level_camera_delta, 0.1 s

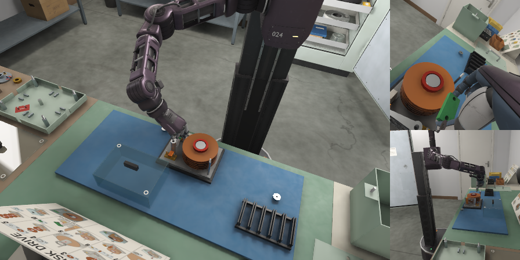R -28 623 542, 4 99 15, 90 3 -43, 27, tips 13 10 105, 13 62 105, 5 38 53, -9 36 47, -19 36 43. Base. Camera 799, 4 74 67, 100 -5 0

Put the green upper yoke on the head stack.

R476529507482495499485t500513499i501488498m500500500r500500500l500500500 B500500500
